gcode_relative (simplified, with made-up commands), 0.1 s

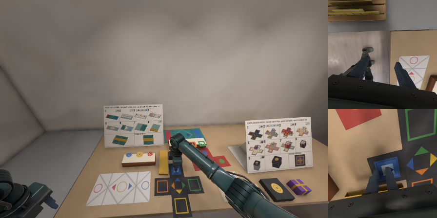R 505 -101 813, -2 -1 -100, -100 3 2, 17. L 270 382 943, 0 -1 -100, 96 -26 1, 65. Base. Camera 118 -6 1433, 87 -6 -50, -6 -100 0

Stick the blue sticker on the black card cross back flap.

T1 G91 G1 X0.3 Y-0.6 Z0.0 A0.0 B0.0 C0.0 S18.1
